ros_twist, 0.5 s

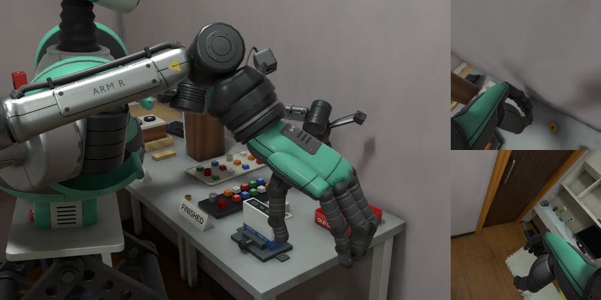R 261 -479 343, 1 -1 -100, 77 -63 1, 60, tips 15 9 124, 21 84 125, 4 84 125, -12 85 122, -27 87 109. L 617 213 61, 14 -3 -99, -25 -97 0, 8, tips 14 -34 124, 24 -56 126, 6 -59 125, -10 -43 56, -22 -42 51. Base. Camera 50 -907 645, 24 89 -39, 96 -27 -3

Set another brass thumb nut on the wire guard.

right_twist: {linear: {x: 0.000, y: 0.000, z: 0.000}, angular: {x: 0.00, y: 0.00, z: 0.00}}
right_gripper: {position: 0.060}
right_thumb: {thumb_x: 0.000, thumb_y: 0.000, thumb_z: 0.000}
right_index: {index_x: 0.000, index_y: 0.000, index_z: 0.000}
right_middle: {middle_x: 0.000, middle_y: 0.000, middle_z: 0.000}
right_ring: {ring_x: 0.000, ring_y: 0.000, ring_z: 0.000}
right_little: {little_x: 0.000, little_y: 0.000, little_z: 0.000}
left_twist: {linear: {x: -0.004, y: 0.004, z: 0.206}, angular: {x: 0.00, y: 0.00, z: 0.00}}
left_gripper: {position: 0.000}
left_thumb: {thumb_x: 0.000, thumb_y: 0.000, thumb_z: 0.000}
left_index: {index_x: 0.000, index_y: 0.000, index_z: 0.000}
left_middle: {middle_x: 0.000, middle_y: 0.000, middle_z: 0.000}
left_ring: {ring_x: 0.000, ring_y: 0.000, ring_z: 0.000}
left_little: {little_x: 0.000, little_y: 0.000, little_z: 0.000}
cmd_vel: {linear: {x: 0.000, y: 0.000}, angular: {z: 0.000}}
